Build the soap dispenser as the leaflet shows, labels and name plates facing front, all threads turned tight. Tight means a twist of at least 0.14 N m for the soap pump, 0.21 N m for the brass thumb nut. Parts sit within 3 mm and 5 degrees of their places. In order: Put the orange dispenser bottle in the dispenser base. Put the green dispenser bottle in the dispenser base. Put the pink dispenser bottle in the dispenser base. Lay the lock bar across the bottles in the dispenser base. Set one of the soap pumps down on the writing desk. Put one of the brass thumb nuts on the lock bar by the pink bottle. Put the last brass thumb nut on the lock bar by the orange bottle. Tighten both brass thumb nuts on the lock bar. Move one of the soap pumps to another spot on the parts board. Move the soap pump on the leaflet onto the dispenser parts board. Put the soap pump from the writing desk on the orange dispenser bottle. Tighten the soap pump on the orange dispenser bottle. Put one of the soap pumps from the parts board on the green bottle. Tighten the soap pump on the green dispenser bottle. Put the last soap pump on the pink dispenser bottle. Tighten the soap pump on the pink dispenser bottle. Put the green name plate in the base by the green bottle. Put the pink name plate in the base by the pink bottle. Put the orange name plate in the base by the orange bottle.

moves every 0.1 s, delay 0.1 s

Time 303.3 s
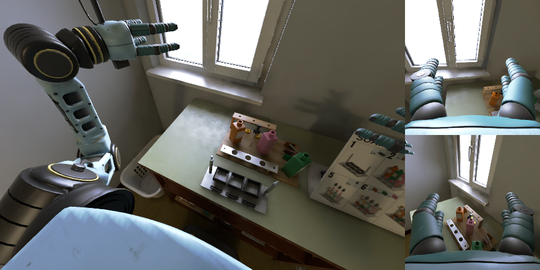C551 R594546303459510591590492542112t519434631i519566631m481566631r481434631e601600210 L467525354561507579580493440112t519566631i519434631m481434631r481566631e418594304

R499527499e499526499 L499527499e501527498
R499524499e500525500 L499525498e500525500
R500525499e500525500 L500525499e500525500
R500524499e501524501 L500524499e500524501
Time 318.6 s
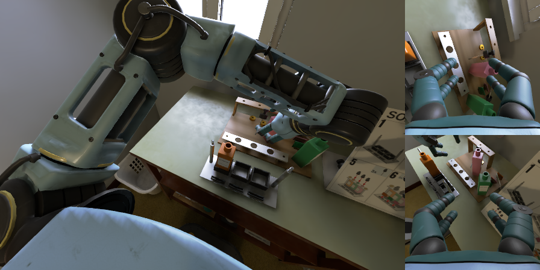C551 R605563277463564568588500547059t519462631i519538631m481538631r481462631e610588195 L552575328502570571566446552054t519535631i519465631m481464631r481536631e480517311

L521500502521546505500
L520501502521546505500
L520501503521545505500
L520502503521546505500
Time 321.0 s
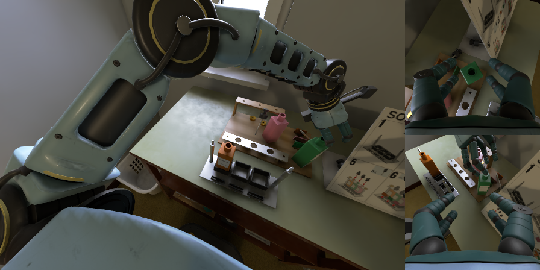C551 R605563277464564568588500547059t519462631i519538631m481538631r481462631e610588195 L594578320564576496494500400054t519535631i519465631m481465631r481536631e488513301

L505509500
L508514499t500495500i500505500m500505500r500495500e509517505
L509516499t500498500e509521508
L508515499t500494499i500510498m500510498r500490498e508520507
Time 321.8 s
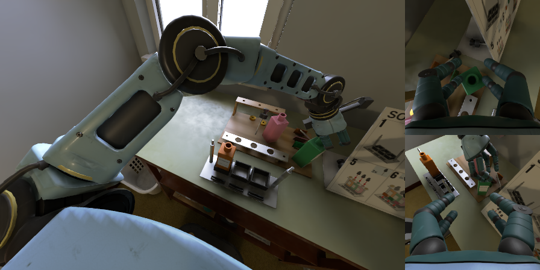C551 R604563277464564568588500547059t519462631i519538631m481538631r481462631e610588195 L599585320564576496494500400039t519528631i519473631m481473631r481527631e492522304

Li500499500m500499500
hold
hold
Lt500489500i500511500m500511500r500489500
Lt500496499i500505499m500505499r500495499
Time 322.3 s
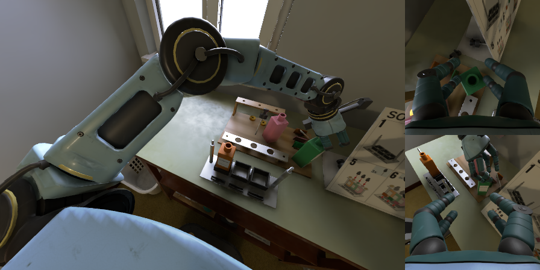C551 R604563277464564568588500547059t519462631i519538631m481538631r481462631e610588195 L599586320564576496494500400040t519528631i519472631m481471631r481528631e492522304

Lt500496500i500504500m500504500r500496500
Lt500495500i500505500m500505500r500495500
Lt500495500i500504500m500504500
Lt500496500i500504500m500504500
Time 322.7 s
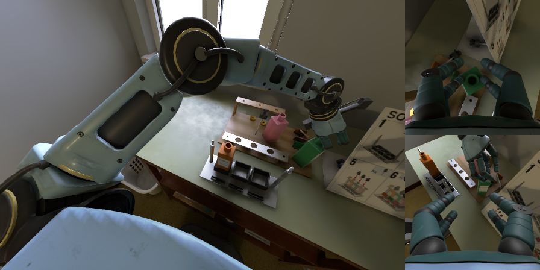C551 R604563277464564568588500547059t519462631i519538631m481538631r481462631e610588195 L599586320564576496494500400025t519520631i519479631m481479631r481521631e492522304

Lt500497499i500504499m500504499r500495499
Lt500494498i500508498m500509498r500491497
L499493499t500499500i500501500m500502500r500499500
L499483499t500502501i500499501r500499500
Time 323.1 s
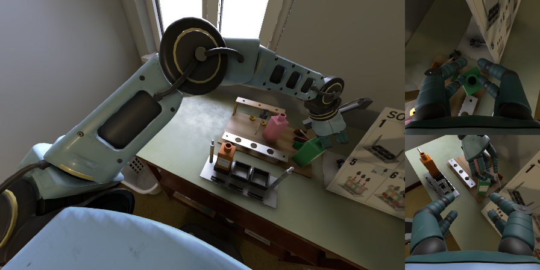C551 R604563277464564568588500547059t519462631i519538631m481538631r481462631e610588195 L599586320564576496494500400014t519515630i519485630m481481631r481518631e492522304

L491475498500503500500t500503501m500502500e489494507
L476475495500509500500e475491518
L460481493500515500500m500503500e461490527
L447487489500520500500r500498499
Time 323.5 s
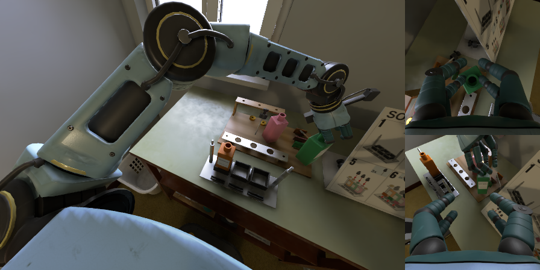C551 R604563277463564568588500547059t519462631i519538631m481538631r481462631e609588195 L595578319564576492488500401018t519518631i519483631m481481631r481519632e488519306

L440492487500523500500m500503499r500497499
L436495486500525501500
L436496485499526501500m500504499
L436496485499526501500
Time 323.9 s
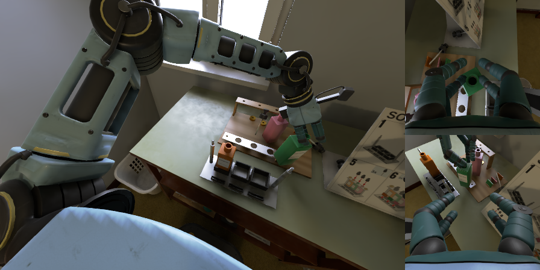C551 R605563277463564568588500547059t519462631i519538631m481538631r481462631e610588195 L575576314560576476462501407019t519518631i519483631m481481631r481519631e470517316

L436496485499526501500r500496499e453510515
L436496486499526501500e456509510
L438496486499525501500m500504499
L442496486499523501500
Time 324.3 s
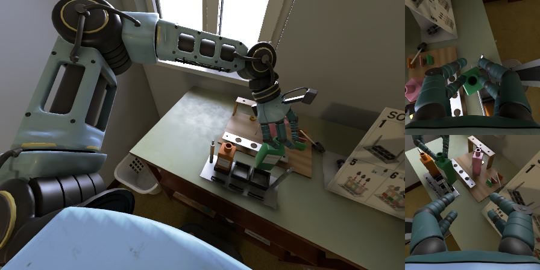C551 R605563277463564568588500547059t519462631i519538631m481538631r481462631e610588195 L552574309550576459436501423019t519518631i519483631m481482632r481519631e451519322

L453501489499519501500r500495499
L468509492499514501500m500504498
L482511495
L492508498
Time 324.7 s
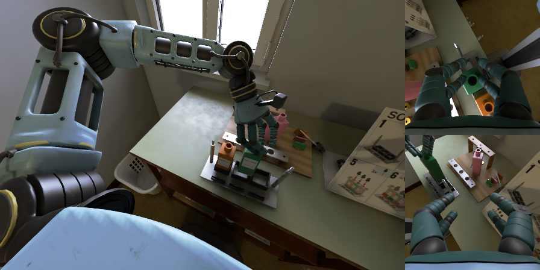C551 R605563277464564568588500547059t519462631i519538631m481538631r481462631e610588195 L537575305541576449421501438019t519518631i519483631m481482631r481518631e440523323

L496503499m500505498r500495498
hold
Lm500505499
hold
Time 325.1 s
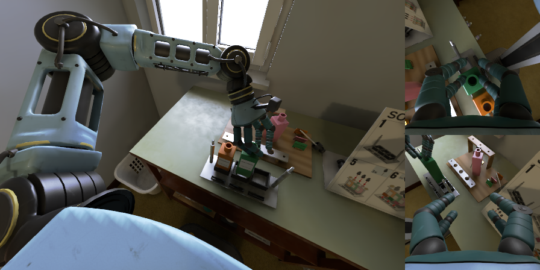C551 R605563277464564568588500547059t519462631i519538631m481538631r481462631e610588195 L536577304539576448420500439019t519518631i519483631m481482631r481518631e439524323

hold
hold
Lr500495499
Lm500506498
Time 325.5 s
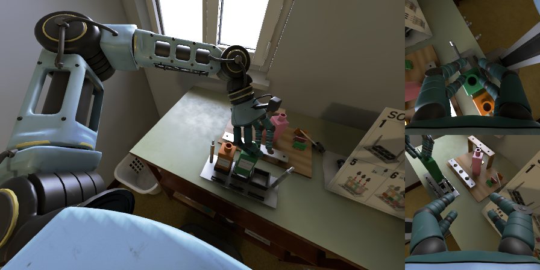C551 R605563277464564568588500547059t519462631i519538631m481538631r481462631e610588195 L536577304539576448420500439019t519518631i519483631m481482631r481518631e439524323

Lr500494498
Lr500494498
hold
hold
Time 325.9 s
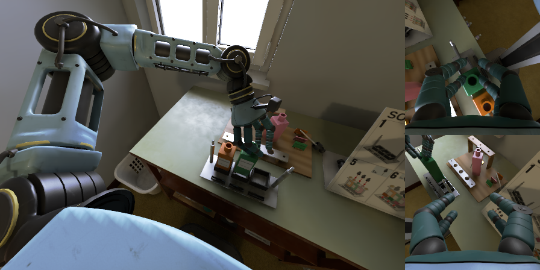C551 R605563277464564568588500547059t519462631i519538631m481538631r481462631e610588195 L536577304539576448420500440019t519518631i519483631m481482631r481518631e439524323

hold
hold
Lm500506498r500494498
hold
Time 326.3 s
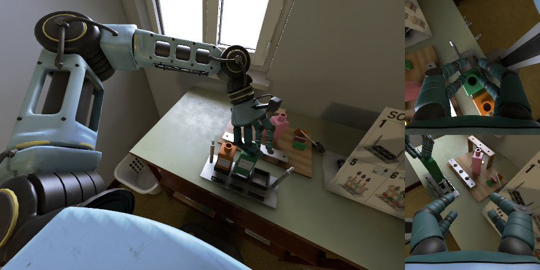C551 R605563277464564568588500547059t519462631i519538631m481538631r481462631e610588195 L536577304539576448420500440019t519518631i519483631m481482631r481518631e439524323

Lm500507498
hold
hold
Lr500493498
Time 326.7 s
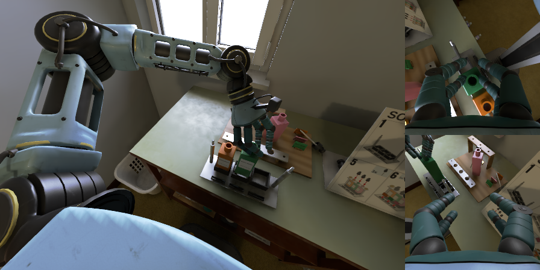C551 R605563277464564568588500547059t519462631i519538631m481538631r481462631e610588195 L536577304539576448420500439019t519518631i519483631m481482631r481518631e439524323

hold
L499500499
L500502498502501502500
L500505498503501502500
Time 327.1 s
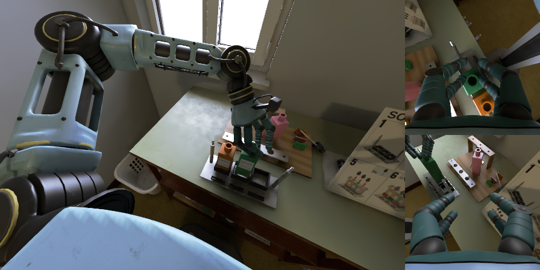C551 R605563277464564568588500547059t519462631i519538631m481538631r481462631e610588195 L536577304539576448420500440019t519518631i519483631m481482631r481518631e439524323

L500507498503500502500
L499510499
L498513499
L498515500
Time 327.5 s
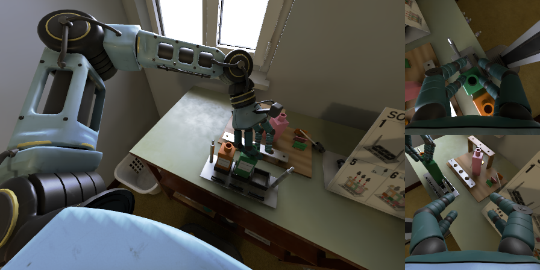C551 R605563277464564568588500547059t519462631i519538631m481538631r481462631e610588195 L536580304537579450420500440019t519518631i519483631m481482631r481518631e441524323

L499516500m500508498
L499514499e501510504
Lr500492498e500510504
hold
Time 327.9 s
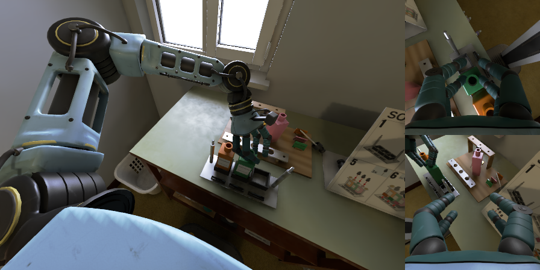C551 R605563277464564568588500547059t519462631i519538631m481538631r481462631e610588195 L536585304537579450420500440019t519518631i519483631m481482631r481518631e441526325

L498500500
hold
hold
Lt500508500i500492500m500499499r500500498
Lm500497499r500502498
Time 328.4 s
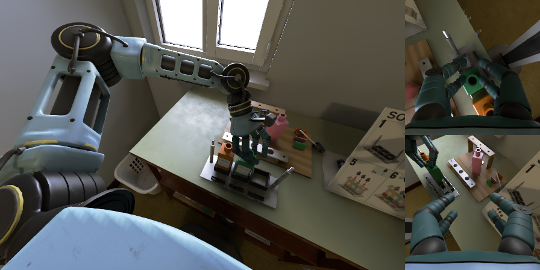C551 R605563277464564568588500547059t519462631i519538631m481538631r481462631e610588195 L536586304537579451420500440019t519518631i519483631m481482631r481518631e441528325

Lm500496499r500503498
Lm500496499r500504499
Lm500495500r500505501
hold
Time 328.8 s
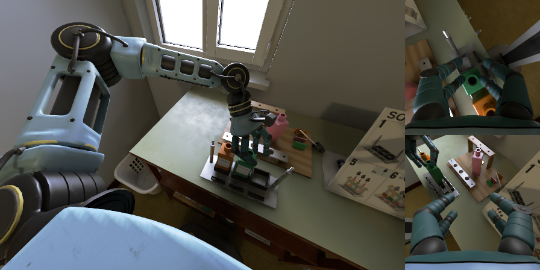C551 R605563277464564568588500547059t519462631i519538631m481538631r481462631e610588195 L536586304537579451420500440034t519525631i519475631m481478630r481522630e441528325

Lm500497501r500503501
hold
L499500499
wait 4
Le498517505
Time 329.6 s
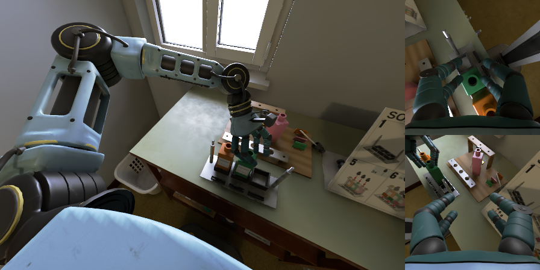C551 R605563277464564568588500547059t519462631i519538631m481538631r481462631e610588195 L536586304537579451420500440034t519526631i519475631m481474631r481525631e441528325

Le497533509
L499500500e496543510
Le498545508
Le499544505
